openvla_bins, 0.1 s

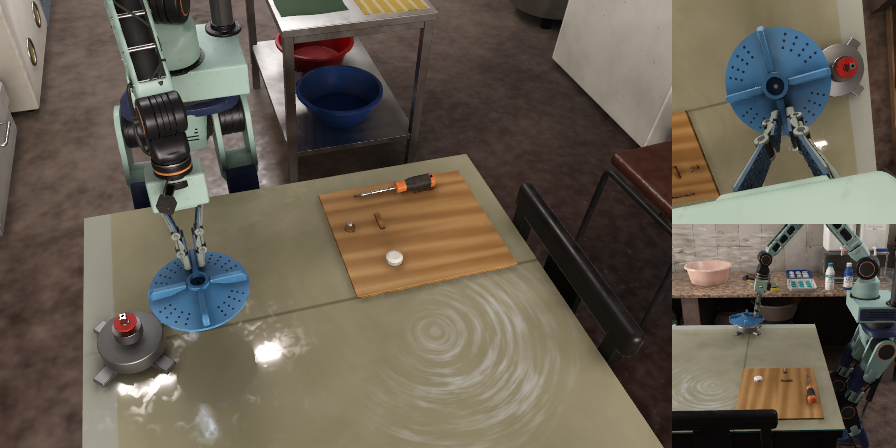R -261 58 1132, 4 81 58, -95 21 -22, 11. Base. Camera 1009, 2 -71 -71

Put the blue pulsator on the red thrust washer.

125 129 128 128 128 128 1 128 128 128
